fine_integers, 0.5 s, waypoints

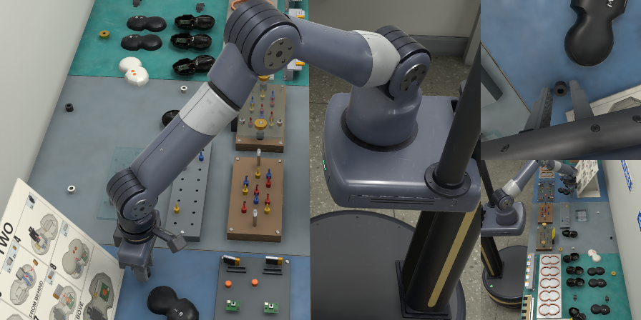R 526 331 823, 1 1 -100, 15 99 1, 27. Base. Camera 313 1020 1902, 3 -67 -74, -100 -5 0
52646,33087,82290,2349,31273,114,2725,0,0,0

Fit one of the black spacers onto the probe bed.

52630,33058,81427,2347,31272,108,25,-4,3,1
